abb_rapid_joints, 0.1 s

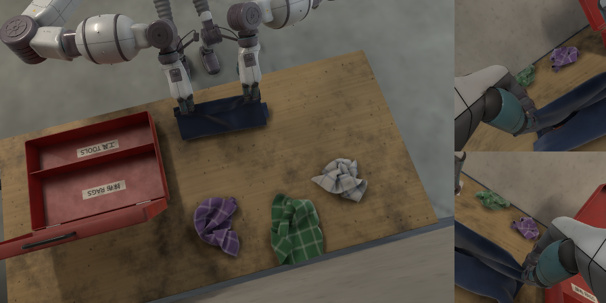R joints 131 48 -86 123 -132 86 -100, 753 -119 962, 20 -2 -98, 98 -9 20, 0, tips 22 48 154, 29 65 156, 6 61 154. L joints 113 43 -65 119 45 -87 61, 775 91 963, 20 -1 -98, -97 9 -20, 0, tips 23 -51 154, 30 -69 155, 7 -62 155. Torso joints 282. Base. Camera 1272 -104 2020, -29 6 -96, 30 95 -4
T_ROB_R: MoveAbsJ [130.6,47.7,-86.2,122.6,-131.7,85.7,-99.9], vmax, fine, tool0;
T_ROB_R: g_MoveTo 0.0;
T_ROB_R: Set_thumb [22.2,48.4,154.3];
T_ROB_R: Set_index [29.4,64.9,155.5];
T_ROB_R: Set_middle [6.3,61.0,153.7];
T_ROB_L: MoveAbsJ [112.9,43.4,-65.2,118.8,44.6,-86.6,61.4], vmax, fine, tool0;
T_ROB_L: g_MoveTo 0.0;
T_ROB_L: Set_thumb [23.2,-50.6,154.1];
T_ROB_L: Set_index [30.3,-68.6,155.4];
T_ROB_L: Set_middle [6.7,-61.6,154.9];
Set_torso [282.0];
Set_base [0.0,0.0,0.0];

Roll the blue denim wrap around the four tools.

T_ROB_R: MoveAbsJ [130.5,47.8,-86.2,122.9,-131.8,85.8,-99.6], vmax, fine, tool0;
T_ROB_R: Set_thumb [25.0,84.3,138.2];
T_ROB_R: Set_index [28.5,40.4,144.7];
T_ROB_R: Set_middle [6.7,52.2,148.4];
T_ROB_L: MoveAbsJ [112.5,43.8,-65.1,119.5,43.9,-86.2,61.9], vmax, fine, tool0;
T_ROB_L: g_MoveTo 0.1;
T_ROB_L: Set_thumb [25.8,-85.3,138.7];
T_ROB_L: Set_index [29.0,-44.4,144.8];
T_ROB_L: Set_middle [6.5,-50.1,148.4];
Set_base [-0.1,0.0,0.0];
